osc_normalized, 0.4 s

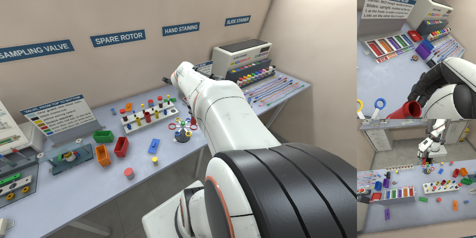R 428 -251 219, 1 0 -100, 34 -94 0, 27, tips 21 42 176, 34 90 178, 8 91 178, -15 61 79, -31 60 72. Base. Head -32 45. Camera 9 114 702, 61 -37 -70, -52 -85 0

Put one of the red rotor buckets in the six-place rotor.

[-0.001, -0.004, -0.023, 0.004, 0.006, 0.002, 0.82, 0.000, 0.000, 0.000, 0.000, 0.000, 0.000, 0.000, 0.000, 0.000, 0.000, 0.000, 0.000, 0.000, 0.000, 0.000, 0.000, 0.000, 0.000, 0.000, 0.000]
